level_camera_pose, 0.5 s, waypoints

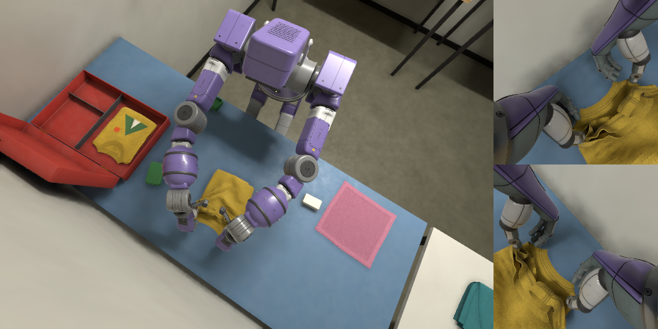R -126 1050 135, 17 91 37, -15 40 -91, 23, tips 15 28 124, 21 66 125, 4 66 125, -12 66 122. L 3 1051 77, 17 92 37, 58 -39 71, 23, tips 15 -28 124, 21 -65 125, 4 -66 125, -12 -66 121. Base. Camera 1899, 7 94 32, 100 -8 0
R468763284517591537485540409023t500500500i500500500m500500500r500500500 L501763269517592537558461571023t500500500i500500500m500500500r500500500 B500500500

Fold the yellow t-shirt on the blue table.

R467752283506599513478515403023 L505752266506599513564486575023
